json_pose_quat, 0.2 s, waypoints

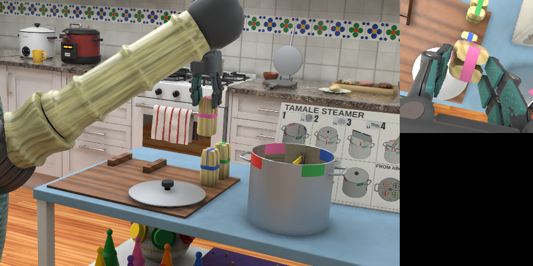R 768 -216 285, 17 4 -98, 23 -97 0, 50. Camera -543 -1225 566, 77 60 -23, 63 -78 5
{"arm": {"position": [0.768, -0.216, 0.285], "rotation": [0.009, -0.989, -0.116, -0.087], "gripper": 0.050}}

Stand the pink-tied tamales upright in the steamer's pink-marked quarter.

{"arm": {"position": [0.765, -0.308, 0.305], "rotation": [0.008, -0.990, -0.111, -0.087], "gripper": 0.040}}
